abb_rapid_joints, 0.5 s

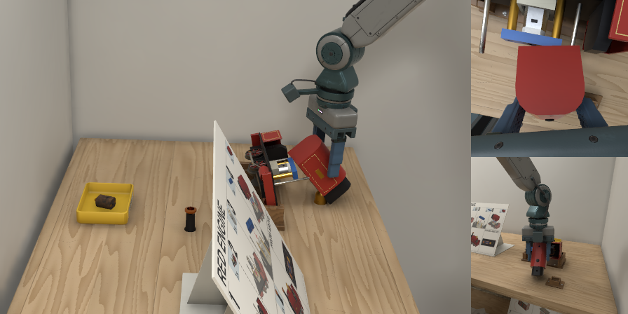R joints 69 38 12 102 -11 40 -52, 325 -452 899, 2 -2 -100, 1 -100 2, 59. Torso joints 532. Camera 972 751 1499, -33 -85 -40, -94 34 5
MoveAbsJ [68.6,37.9,11.9,101.8,-10.7,39.8,-52.0], vmax, fine, tool0;
g_MoveTo 59.1;
Set_torso [532.1];

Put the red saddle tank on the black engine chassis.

MoveAbsJ [67.6,36.9,12.0,102.2,-11.3,42.1,-52.7], vmax, fine, tool0;
g_MoveTo 35.6;
Set_torso [530.6];
